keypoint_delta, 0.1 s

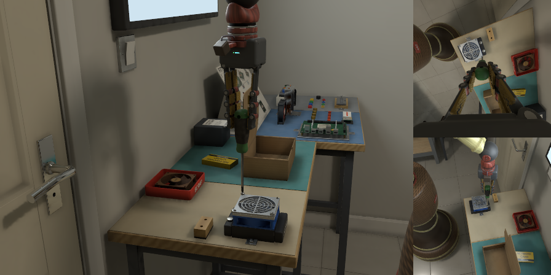R 74 253 925, 0 100 0, -83 0 55, 31. Camera 506, -1 30 95, 100 3 0

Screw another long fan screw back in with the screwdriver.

R500508499476499493525499506
